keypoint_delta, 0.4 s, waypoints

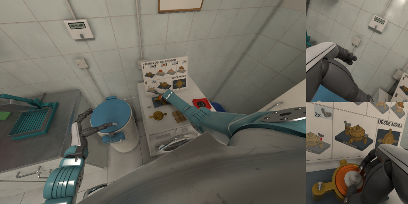R 88 675 582, -29 94 18, 49 -2 87, 24, tips 17 20 107, 17 74 107, 6 43 73. L -234 390 222, 46 33 83, 85 12 -51, 96, tips 15 12 123, 21 -106 124, 4 -106 125. Base. Camera 725, 0 78 62, 100 0 0

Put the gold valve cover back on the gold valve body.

R500458496497501497502501504t500500500i500500500m500500500 B500500500
